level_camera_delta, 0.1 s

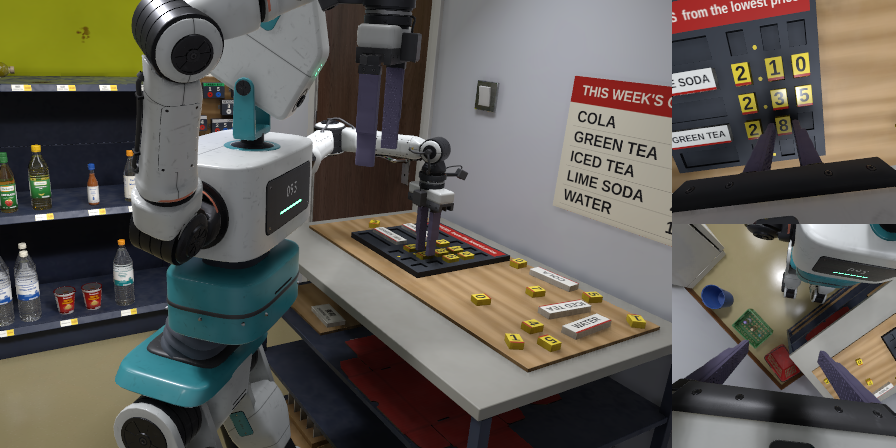R 69 160 840, 0 100 0, 31 0 95, 128. L 261 533 1456, 0 100 0, 49 0 -87, 32. Base. Camera 584, 2 31 95, 100 -5 0

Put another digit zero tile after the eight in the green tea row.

R500500500 L505484487500501500505
